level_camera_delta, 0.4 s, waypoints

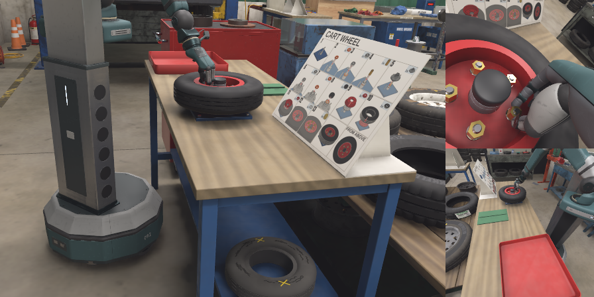R -36 363 1420, 11 98 15, 53 7 -85, 2, tips 5 34 122, 17 57 125, 6 44 73. Base. Camera 1261, 2 39 92, 100 -5 0

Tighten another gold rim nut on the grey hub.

R497500499500501500511t511493502i498508501m500500500 B500500500
